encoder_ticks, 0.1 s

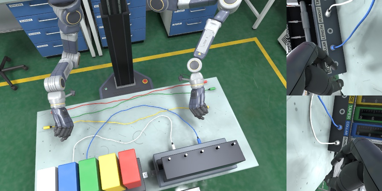R joints 66 18 -52 106 21 -57 -68, 542 -362 76, 51 -58 -64, 75 66 0, 12, tips 15 28 124, 15 66 126, 6 43 72, -10 40 66, -21 39 60. L joints 57 96 -127 100 0 -32 49, 585 310 75, 57 51 -65, -67 74 -1, 11, tips 15 -28 125, 15 -66 126, 6 -43 73, -10 -41 65, -22 -40 59. Torso joints 587. Base. Camera 878 -53 943, -46 11 -88, 22 97 0
2802,2254,1460,3256,2282,1395,1274,12,15,28,124,15,66,126,6,43,72,-10,40,66,-21,39,60,2696,3142,607,3185,2050,1683,2611,11,15,-28,125,15,-66,126,6,-43,73,-10,-41,65,-22,-40,59,587,0,0,2048

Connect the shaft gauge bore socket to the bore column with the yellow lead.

2808,2177,1483,3308,2116,1383,1374,12,16,28,124,15,66,125,6,43,74,-10,41,65,-21,39,59,2685,3136,605,3235,2119,1515,2624,11,15,-28,125,15,-65,125,6,-43,73,-10,-40,66,-21,-39,60,587,0,0,2048
